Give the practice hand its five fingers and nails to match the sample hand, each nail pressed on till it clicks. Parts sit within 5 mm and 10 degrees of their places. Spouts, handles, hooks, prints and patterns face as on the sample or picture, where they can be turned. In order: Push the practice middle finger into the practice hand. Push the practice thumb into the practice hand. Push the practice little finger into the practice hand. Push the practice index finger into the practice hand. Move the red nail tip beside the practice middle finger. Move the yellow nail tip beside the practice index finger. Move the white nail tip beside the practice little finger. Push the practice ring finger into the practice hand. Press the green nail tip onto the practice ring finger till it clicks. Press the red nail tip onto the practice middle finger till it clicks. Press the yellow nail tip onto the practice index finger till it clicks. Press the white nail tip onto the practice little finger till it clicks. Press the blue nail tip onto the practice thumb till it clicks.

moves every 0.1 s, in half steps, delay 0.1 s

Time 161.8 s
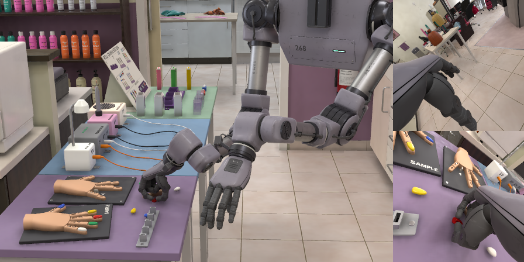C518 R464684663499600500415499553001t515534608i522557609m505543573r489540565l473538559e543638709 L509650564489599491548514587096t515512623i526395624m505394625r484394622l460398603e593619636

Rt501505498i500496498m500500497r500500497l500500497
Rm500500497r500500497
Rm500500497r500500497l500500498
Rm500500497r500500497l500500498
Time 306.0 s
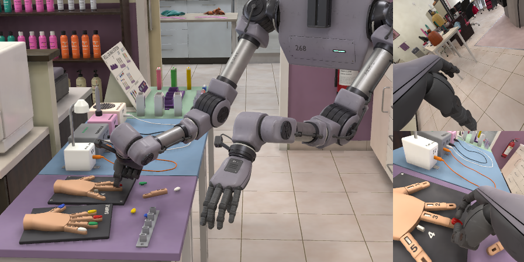C518 R435677680470595502524505597002t515533609i522555610m505546562r488543556l472540551e509624700 L509650564489599491548514587096t515512623i526395624m505394625r484394622l460398603e593619636

R500502500499500504500
R500500500
hold
hold
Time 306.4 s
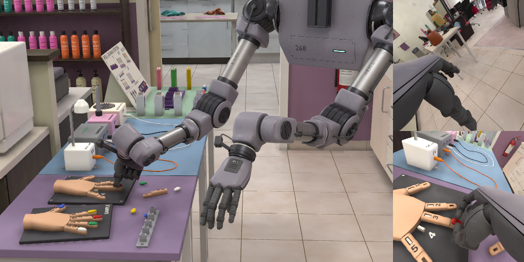C518 R435678680468595502524506597002t515533609i522555610m505546562r488543556l472540551e510625700 L509650564489599491548514587096t515512623i526395624m505394625r484394622l460398603e593619636

hold
R499502503
R499504503
hold
R500504500
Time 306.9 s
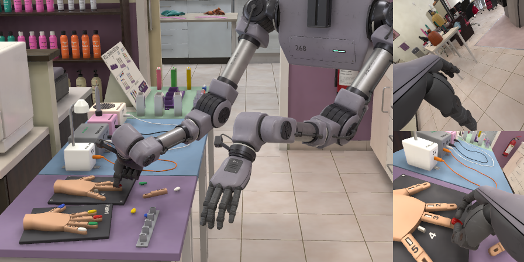C518 R434678680468595502524506597002t515533609i522555610m505546562r488543556l472540551e510625700 L509650564489599491548514587096t515512623i526395624m505394625r484394622l460398603e593619636

hold
hold
hold
R499500498
R501500496
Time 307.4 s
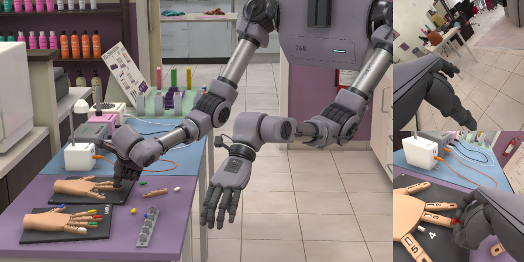C518 R434678680468595502524506597002t515533609i522555610m505546562r488543556l472540551e510625700 L509650564489599491548514587096t515512623i526395624m505394625r484394622l460398603e593619636

hold
hold
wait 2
R499500504
R500500506
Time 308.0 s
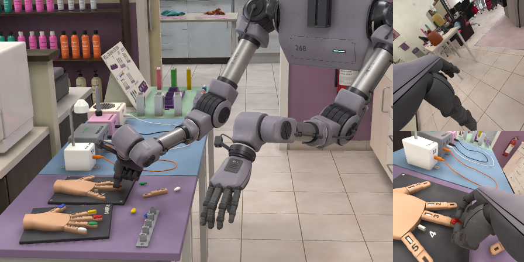C518 R435678680468595502524506597002t515533609i522555610m505546562r488543556l472540551e510625700 L509650564489599491548514587096t515512623i526395624m505394625r484394622l460398603e593619636

hold
R501500502
hold
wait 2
R501500497
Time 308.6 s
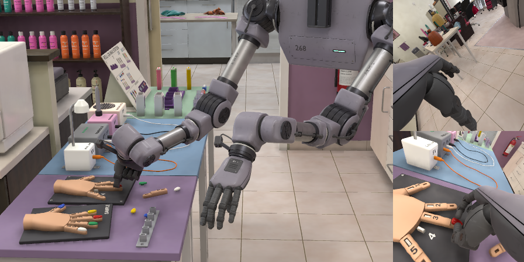C518 R435678681468595502524506597002t515533609i522555610m505546562r488543556l472540551e510625701 L509650564489599491548514587096t515512623i526395624m505394625r484394622l460398603e593619636

R503500497
hold
hold
hold
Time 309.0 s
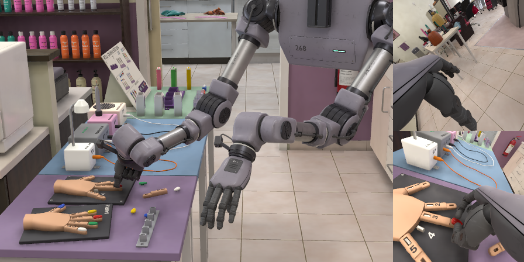C518 R435678680468595502524506597002t515533609i522555610m505546562r488543556l472540551e510625701 L509650564489599491548514587096t515512623i526395624m505394625r484394622l460398603e593619636

R502502499
R504502499
hold
hold
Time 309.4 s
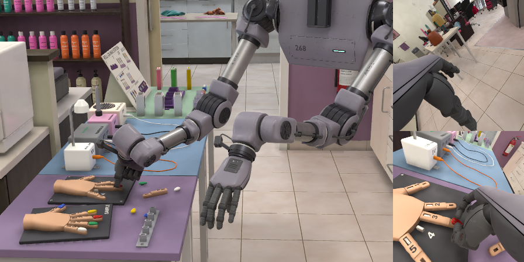C518 R435678680468595502524506597002t516533609i522555610m505546562r488543556l472540551e510625701 L509650564489599491548514587096t515512623i526395624m505394625r484394622l460398603e593619636

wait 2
R500500500501500497500
R500500500501500496500
R500500500498500494500
R500502500499500496500
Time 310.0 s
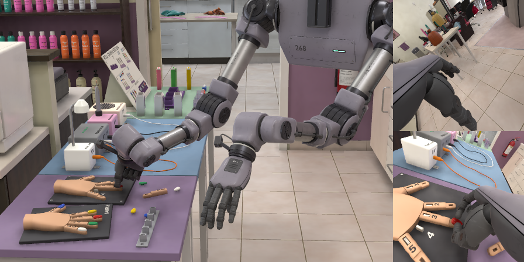C518 R435678680470595502524506597002t516533609i522555610m505546562r488543556l472540551e509625700 L509650564489599491548514587096t515512623i526395624m505394625r484394622l460398603e593619636

R500502500501500496500
R500502500501500496500
R498502501499500496500
R498502501499500496500
